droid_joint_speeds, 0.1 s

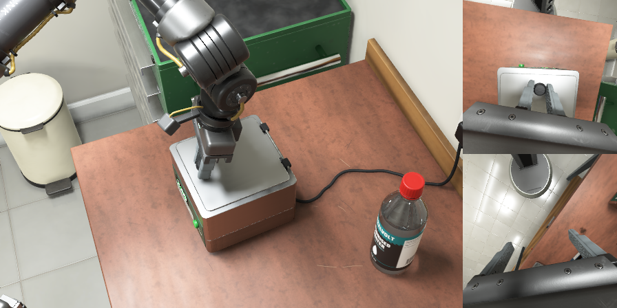R joints 152 -5 -119 106 -36 50 -150, 384 31 355, 0 0 -100, 0 100 0, 110. L joints -37 120 18 106 -67 31 161, 377 507 155, -20 -16 -97, -63 78 0, 23. Torso joints 802. Camera 748 -46 1064, -29 52 -80, 90 43 -5

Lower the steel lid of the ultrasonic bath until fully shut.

[0.00, 0.00, 0.00, 0.00, 0.00, 0.00, 0.00, 0.00, 0.02, -0.02, 0.00, 0.02, 0.00, -0.03, 0.07, 0.54, 0.000]
